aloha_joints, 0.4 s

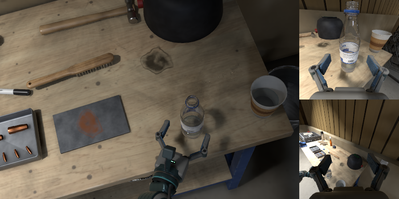R joints 54 82 9 128 -95 65 24, 399 -347 539, 95 32 -7, 32 -94 11, 96. L joints 18 -4 -12 103 -123 60 -48, 546 -49 85, 50 -85 -16, -86 -51 1, 96. Torso joints 382. Camera 258 172 1066, 38 -18 -91, -60 -80 -10
[0.312, -0.078, -0.202, 1.793, -2.150, 1.044, -0.837, 1.00, 0.937, 1.423, 0.165, 2.229, -1.659, 1.134, 0.419, 1.00, 0.382]

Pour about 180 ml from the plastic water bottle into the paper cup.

[0.273, 0.018, -0.115, 2.007, -2.083, 1.176, -0.726, 1.00, 0.936, 1.423, 0.166, 2.226, -1.659, 1.134, 0.417, 1.00, 0.382]
